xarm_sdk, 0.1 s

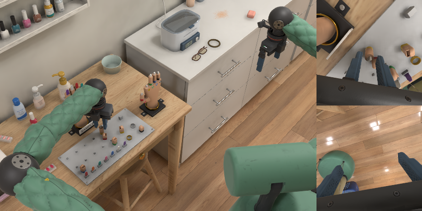R 464 -630 267, 0 0 -100, 0 -100 0, 110. L 814 -18 52, -1 0 -100, -83 -56 1, 28. Base. Camera -106 528 1313, 49 -47 -74, -68 -73 1
right.set_servo_cartesian([463.6, -630.0, 266.9, -179.9, 0.0, 0.0])
right.set_gripper_position(850)
left.set_servo_cartesian([814.0, -17.9, 52.3, 179.6, 0.2, -55.7])
left.set_gripper_position(216)
base.move(0.0, 0.0, 0.0)

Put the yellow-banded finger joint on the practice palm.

right.set_servo_cartesian([463.9, -630.1, 266.6, -179.9, 0.1, 0.0])
left.set_servo_cartesian([814.3, -18.5, 32.6, 179.7, 0.2, -55.8])
